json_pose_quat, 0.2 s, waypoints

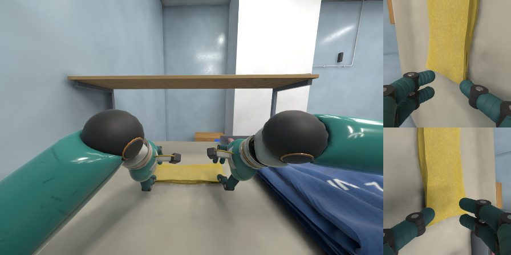R 540 -130 58, 79 15 -59, 61 -9 79, 30, tips 0 -24 145, 12 23 146, -12 23 147. L 560 65 56, 79 -5 -61, -60 10 -79, 31, tips 0 25 145, 12 -23 146, -12 -23 146. Base. Head -6 9. Camera 194 -9 235, 98 -10 -15, -10 -99 0
{"right": {"position": [0.540, -0.130, 0.058], "rotation": [0.251, 0.635, 0.626, 0.377], "gripper": 0.030, "thumb": [0.000, -0.024, 0.145], "index": [0.012, 0.023, 0.146], "middle": [-0.012, 0.023, 0.147]}, "left": {"position": [0.560, 0.065, 0.056], "rotation": [0.313, -0.594, 0.671, -0.314], "gripper": 0.031, "thumb": [0.000, 0.025, 0.145], "index": [0.012, -0.023, 0.146], "middle": [-0.012, -0.023, 0.146]}, "base": [0.000, 0.000, 0.000], "head": [-0.101, 0.150]}

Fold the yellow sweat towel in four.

{"right": {"position": [0.524, -0.127, 0.085], "index": [0.012, 0.023, 0.147], "middle": [-0.012, 0.023, 0.146]}, "left": {"position": [0.544, 0.067, 0.083], "rotation": [0.308, -0.597, 0.674, -0.308], "gripper": 0.030, "thumb": [0.000, 0.024, 0.145], "middle": [-0.012, -0.024, 0.147]}, "base": [-0.001, 0.000, 0.000]}
